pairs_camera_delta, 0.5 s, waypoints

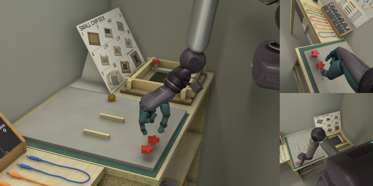R 39 110 1112, -4 91 41, -96 8 -27, 19, tips 15 23 124, 15 71 125, 6 43 74, -10 40 66, -22 39 59. Base. Camera 630, 4 -91 -41

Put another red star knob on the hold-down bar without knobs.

position x=+0 y=+20 z=+10 rotation rx=-0.1 ry=-0.1 rz=+0.3 grip=-8 thumb thumb_x=+0 thumb_y=+6 thumb_z=+0 index index_x=+0 index_y=-7 index_z=+0 middle middle_x=+0 middle_y=+0 middle_z=+0 ring ring_x=-1 ring_y=+0 ring_z=+0 little little_x=+0 little_y=+0 little_z=+0 | base forward=+0 left=+0 turn_left=+0.0
